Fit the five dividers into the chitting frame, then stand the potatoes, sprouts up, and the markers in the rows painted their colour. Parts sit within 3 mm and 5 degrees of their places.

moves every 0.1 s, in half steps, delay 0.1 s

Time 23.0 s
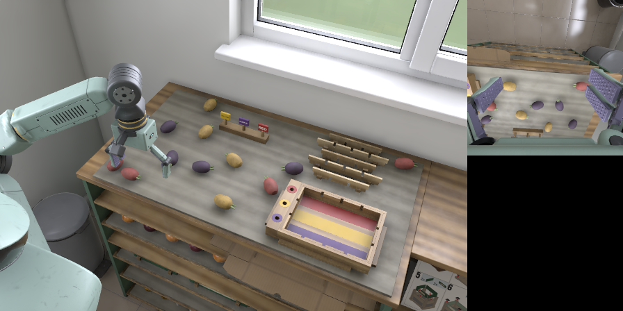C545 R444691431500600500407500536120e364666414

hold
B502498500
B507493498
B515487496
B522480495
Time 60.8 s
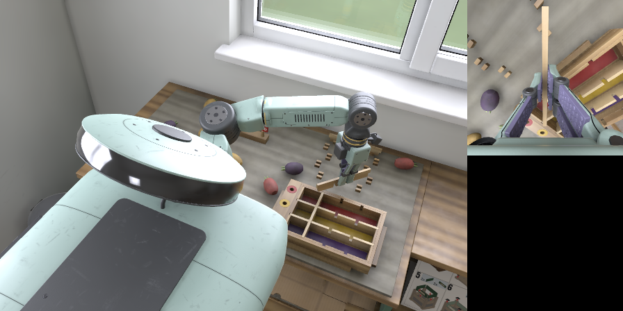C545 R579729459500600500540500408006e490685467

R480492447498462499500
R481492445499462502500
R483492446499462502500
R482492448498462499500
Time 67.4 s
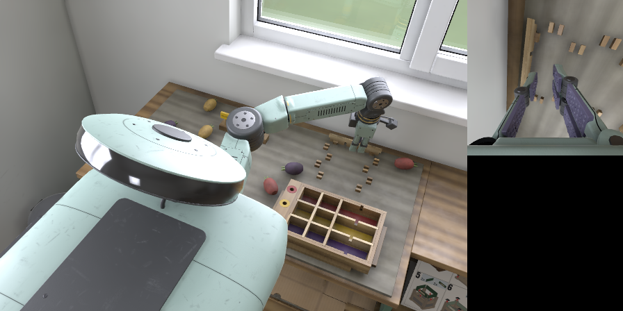C545 R599733501506597525475526407024e508689465

R517514539506522496500
R511506523503514497500
R506502511
hold
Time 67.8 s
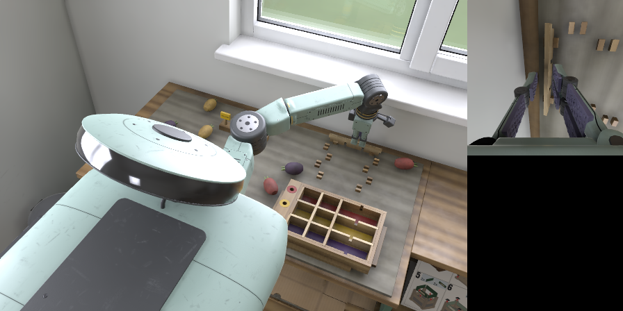C545 R602736510513595527459530414024e510692465

hold
R490516502494500504500
R480532504486500507500
R486538507484500506500
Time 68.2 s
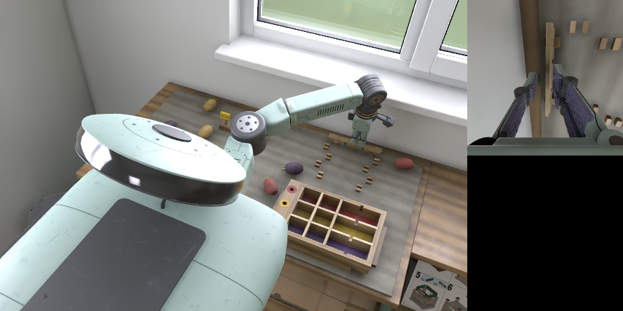C545 R602737511512596526458529414024e510693465

R497532505489500506500
R501520503494500504500
hold
hold
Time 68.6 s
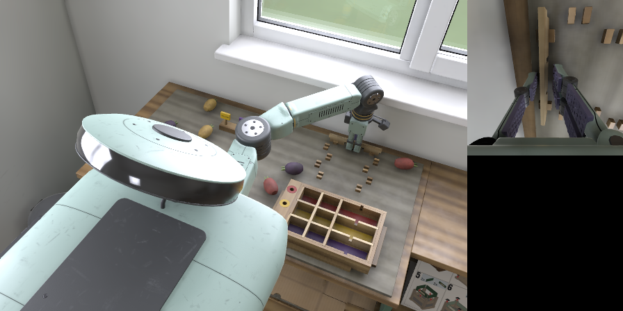C545 R600744512508598517457519412024e513697465

hold
R500500500500500500476
hold
hold
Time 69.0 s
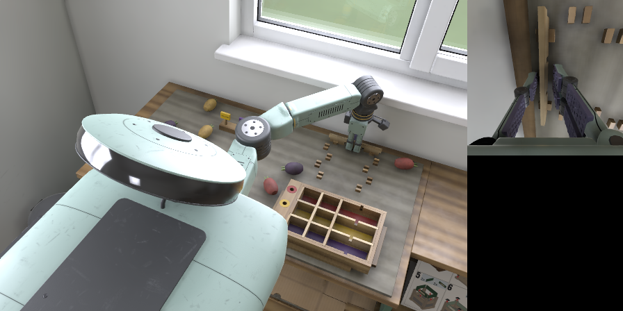C545 R600744512509598517457519412023e513697465

hold
hold
hold
hold
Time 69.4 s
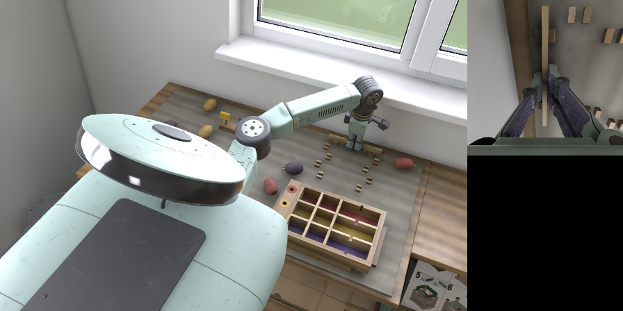C545 R600744512509598517457519412007e513697465

hold
R500498500
R501490498503500499500
R500478496505500498500
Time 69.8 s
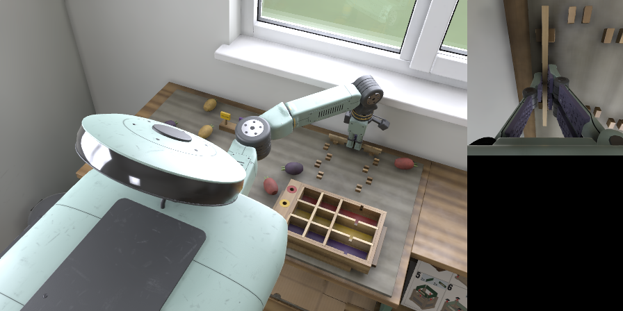C545 R600744512509598517457519412006e513697465

R496470489505496498500
R494470480500490500500
R491476458497478501500
R487482437495468502500
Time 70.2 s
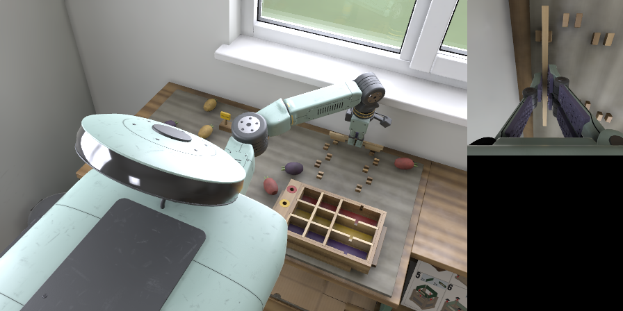C545 R599738508508598520462522410006e511694465

R485484427495464502500
R486484430495464502500
R484486429493462501500e491492500
R483486426493462501500
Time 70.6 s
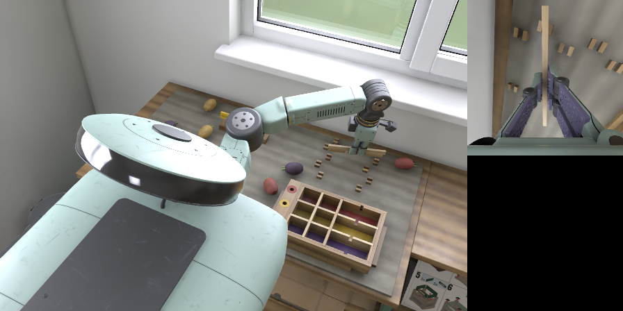C545 R596734493503598519488519403006e507690465

R484486429493464501500
R485484427493462501500
R485484427491462500500
R486486430492462498500
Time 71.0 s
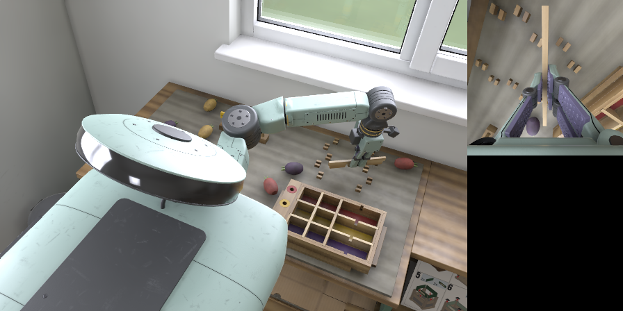C545 R593731477498599514516514402006e505687465

R486486430494464499500
R487484428494464499500
R485484427494462499500
R485484427495462497500
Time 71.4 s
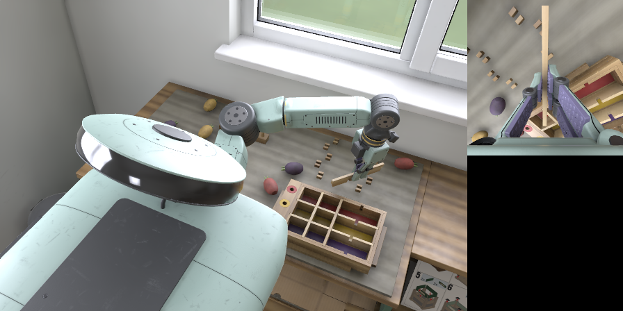C545 R589727461496599509543510410006e504684464

R486486430495464497500
R486484430495464497500
R487484428493462497500
R487486428493464497500e495488496
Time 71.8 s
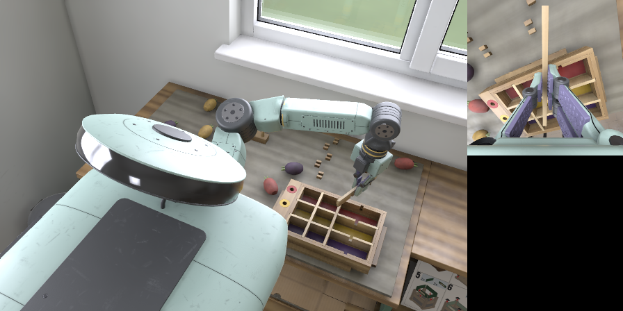C545 R586724445496600505566506425006e502680463

R486488430495464497500e498486495
R486492434497466497500e496484494
R490504445497472497500e495488496
R492518455496476498500
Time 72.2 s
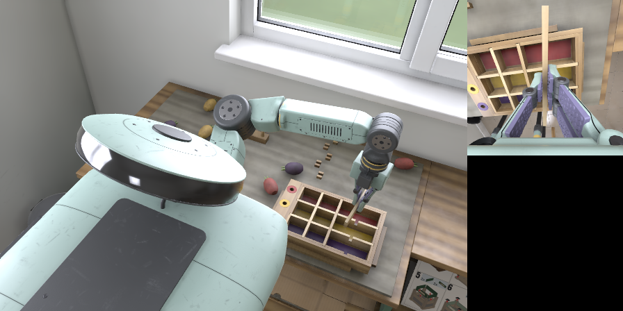C545 R583722430499600502584502445006e501676462

R494536466496482498500
R496546476497488497500
R497542488
R500532496500498500500
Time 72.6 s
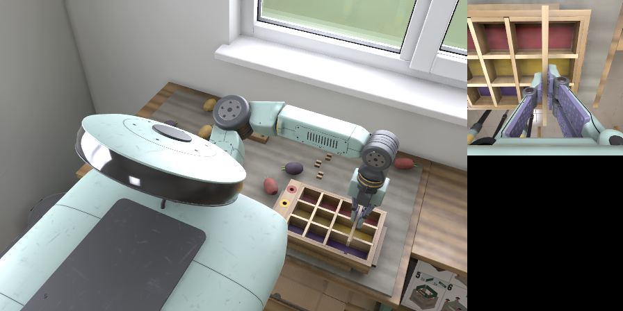C545 R582730424500600500590500456006e500677462

R500516500
R500504500
hold
hold
R500504500
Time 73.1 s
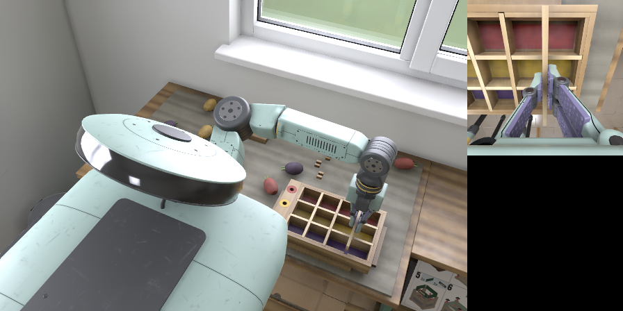C545 R582733423500600500590500456006e500678463

R499508502500498500500
R499514502
R500516500
R500516500
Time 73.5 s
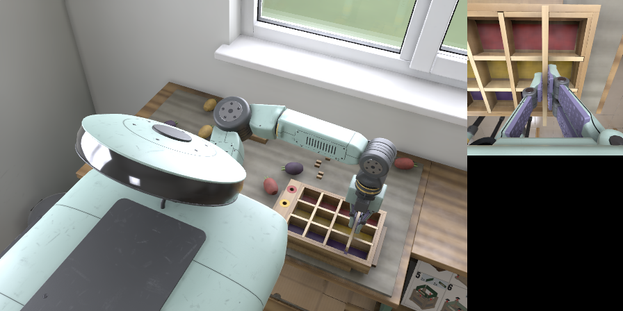C545 R581735424500600500590500457006e500679463

R500516500
R499512502
R501508503
R502504501
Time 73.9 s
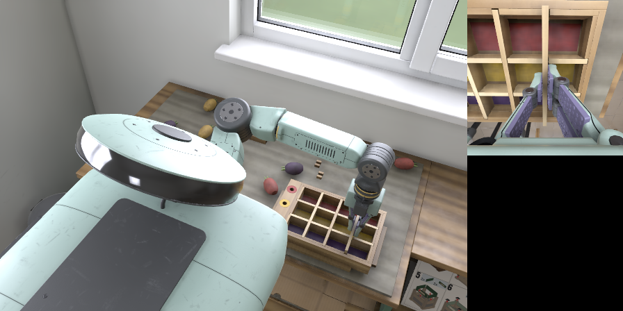C545 R581738424500600500590500457006e500680464

R503504499
R503508499
R500510500
R500510500
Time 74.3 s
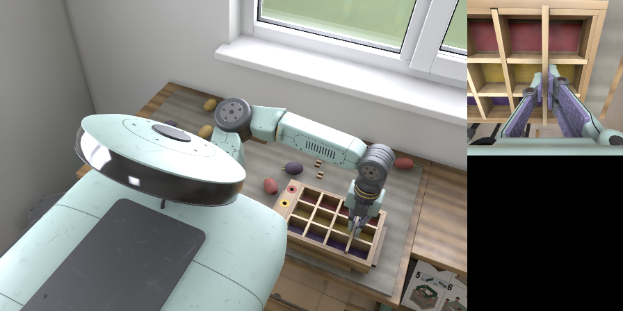C545 R582739423500600501590500457006e501680463

hold
hold
R500506500
R500512500
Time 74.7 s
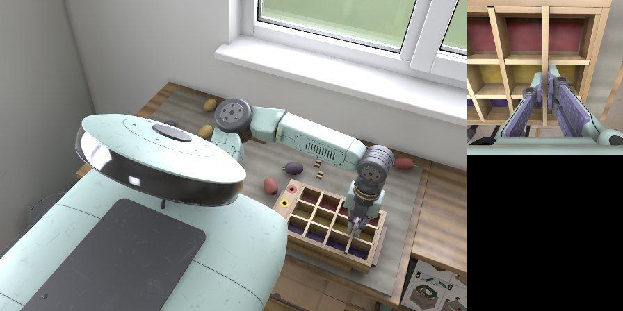C545 R582740423500600500590500457006e501681464

R500512500
R500508500
R500504500
hold
hold
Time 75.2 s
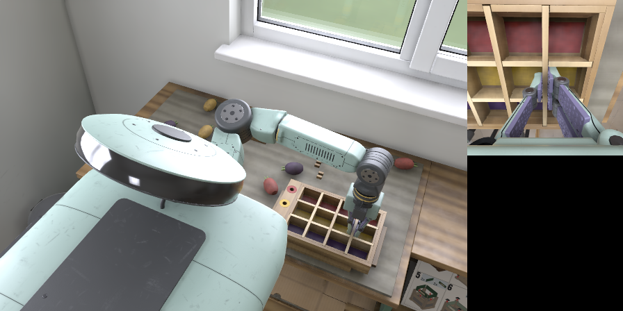C545 R582742423500600500590500457006e501682464

R500504500500500500538
hold
hold
hold
hold
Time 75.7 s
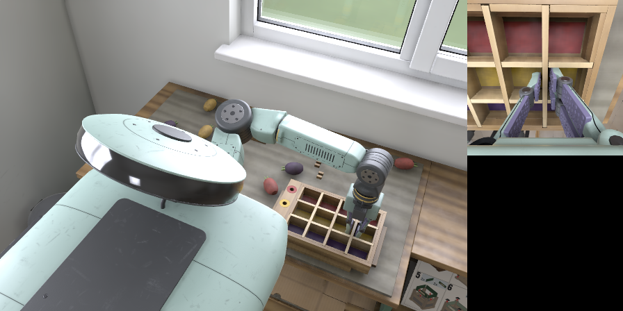C545 R582742423500600500590500457017e501682464

hold
hold
hold
R500488500
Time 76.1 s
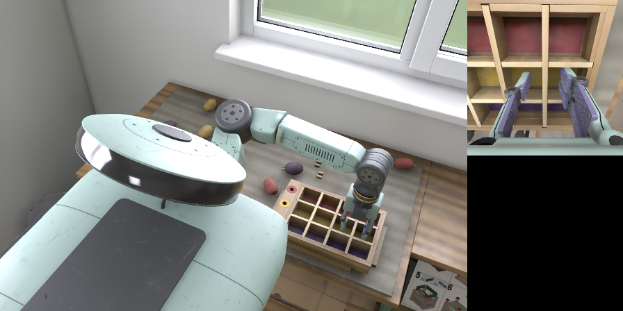C545 R582742423500600500590500457044e501682464

R500464500
R489454515
R471462539503502499500
R454474562506502496500e432500509
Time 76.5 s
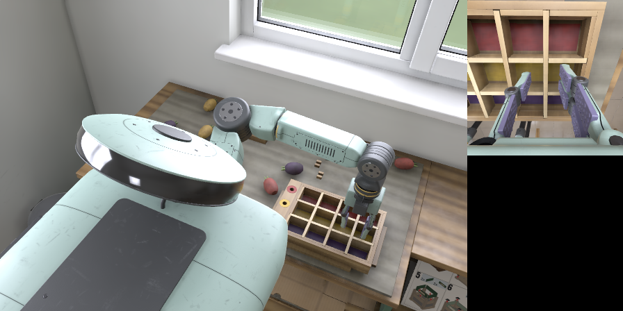C545 R581736424500600500590500457044e499679463

R441484576508502497500e416508510
R436490583508502497500e410510505
R434490586508502497500e408512499
R435490584508502497500
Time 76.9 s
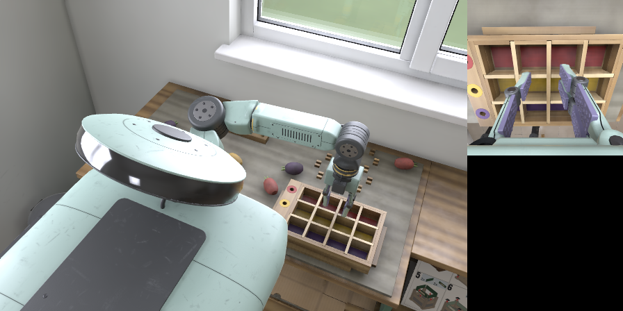C545 R569732440503600505589500455044e481680465

R435490584508502497500
R435490584508502497500
R432490585508502497500
R435490584510502498500
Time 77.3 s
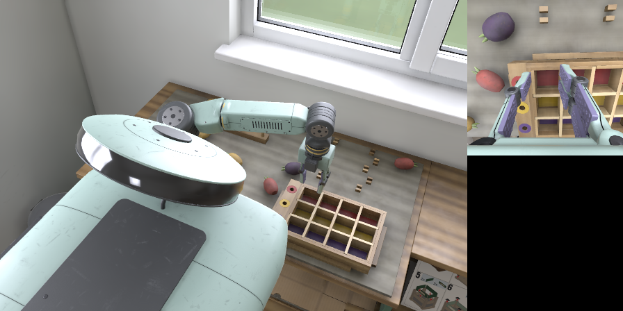C545 R554730459506599511589499454044e462684463

R435490584510502498500
R435492584508502497500
R435490584509502495500e443526480
R435490584509502495500
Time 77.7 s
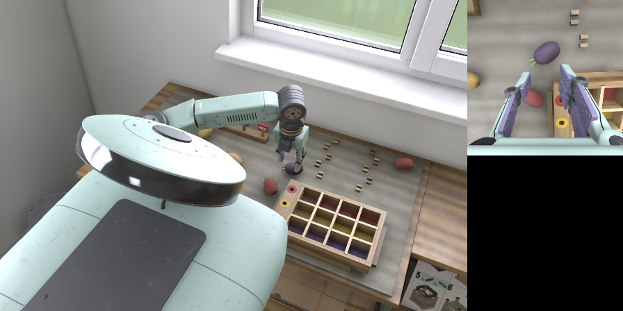C545 R540727478509598516588500452044e446687459

R434490586508502497500
R435490584508502497500
R434490586511502496500
R435490584511502496500
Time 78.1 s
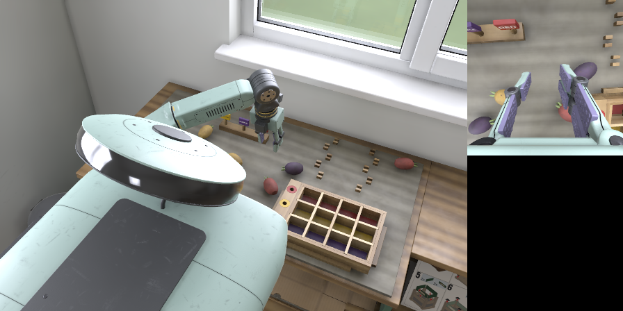C545 R525725497513597522587499450044e436692455

R434490586509502495500
R435490584508502497500
R432490585508502497500
R437490584509502495500
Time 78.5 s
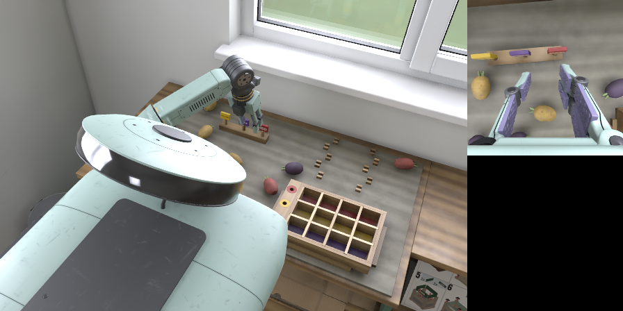C545 R511723516517595527586500449044e430695451

R437490585509502495500
R435490584509502495500
R434490586511500496500
R435490584511500496500
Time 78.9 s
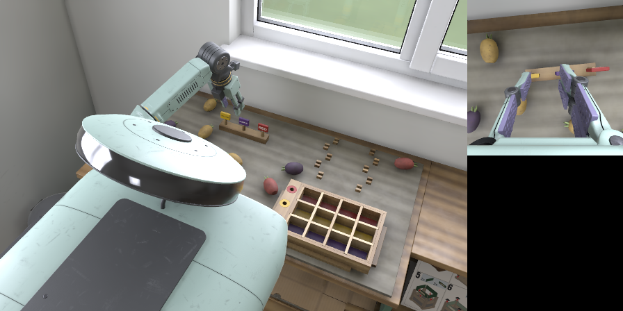C545 R496721534521593532585499447044e429698451

R437490584509502495500
R443498577508502497500
R451510568508502497500
R467528549
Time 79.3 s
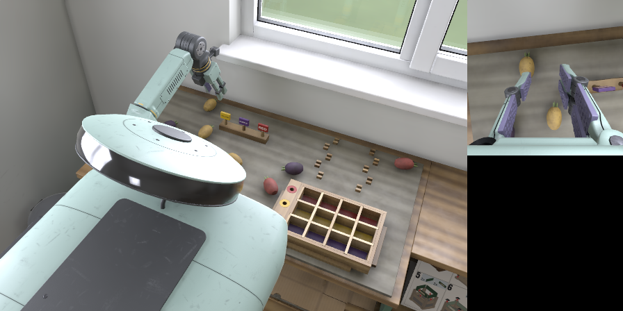C545 R482719553524590536584499446044e433698454

R479546532505500498500
R489552519
R497542507
R502528501
